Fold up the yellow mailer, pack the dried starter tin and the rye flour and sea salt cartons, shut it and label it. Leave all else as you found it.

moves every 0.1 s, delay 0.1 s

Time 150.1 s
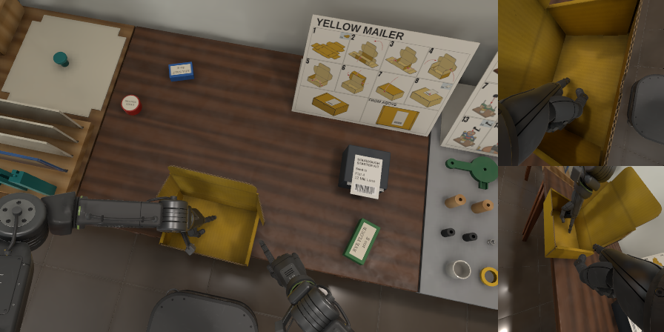C573 R521727249514599498449508586000t536568575i522624577m505530561r492529555l483529551e575676173 L458752276460585465435447445000t536433575i523375576m504470561r492472555l483471551e391673273

hold
Ri500499501 Li498513515
R500500500t502489510i499488511m500502513r499500513l501499509
R507501502501498499500t487453528i495452525m499530542r497524543l498511532 Li499512514
R516502506503495498500t482442528i496460522m499545542r497546545l494534540 Li499510512
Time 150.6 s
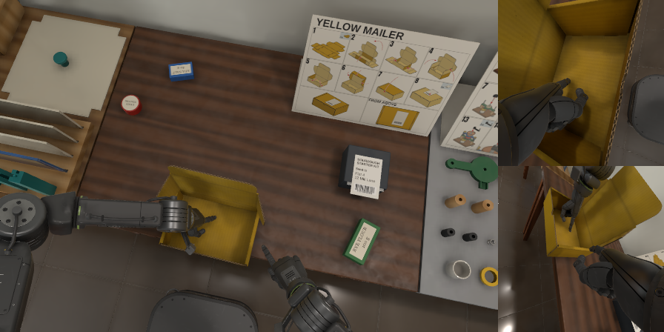C573 R522727248514599497450509586000t537563580i522616587m505530567r492528561l484528556e575676173 L458752276460585465435447445000t536433575i523376577m504470561r492472555l483471551e391673273

R529504511505492496500t482443519i497474512m499545528r498551533l492552528 Li499509510
R540506514507489495500t487459505i499498503m499536508l496547507 Li499507509
R548507517509487495500t491478500m500518501r500517500l499524497 Li499505507
R552507518510486495500t494488498i500503500r500510499l500511495 Li499504505
R554507519510486494500t496496499 Li498504505
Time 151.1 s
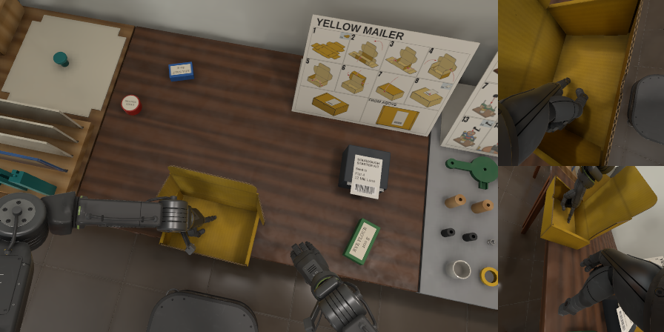C573 R538730254519598509438505578076t515496605i518585605m503584606r490580603l477581589e578666170 L458752276460585465435447445000t536433575i523375576m504470561r492472555l483471551e390673273

R555508520510486494500l500504498 Li498504505
R555508520510486493500
R554508520510485493500 Li498503505
R553507519510485493500
R550507518510486494500
